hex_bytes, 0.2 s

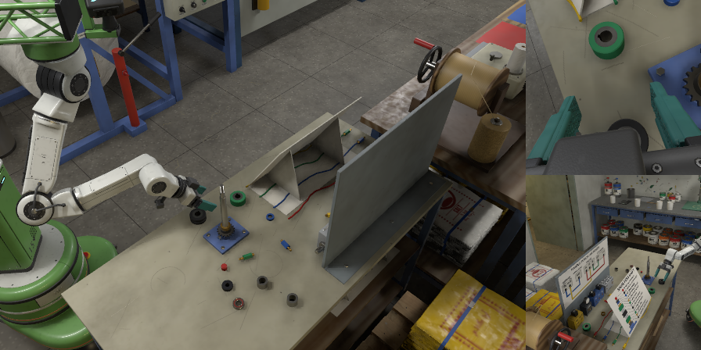R -189 1152 1015, 59 74 33, 48 0 -88, 77. Base. Camera 1231, 0 72 70, 100 0 0

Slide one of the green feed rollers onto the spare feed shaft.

9567B397E73D8048DF2F9800800800
